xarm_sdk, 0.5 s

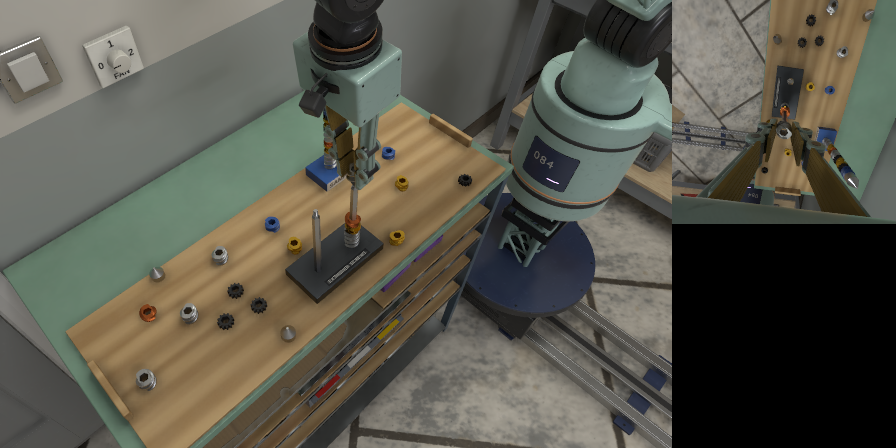R 723 -121 246, -11 0 -99, 0 -100 0, 28. Camera 1145 269 858, -42 -43 -80, -72 69 0
arm.set_servo_cartesian([723.4, -120.8, 245.8, -179.9, 6.2, 0.1])
arm.set_gripper_position(137)

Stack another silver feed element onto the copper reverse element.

arm.set_servo_cartesian([723.0, -122.0, 227.9, -180.0, 5.9, 1.1])
arm.set_gripper_position(100)
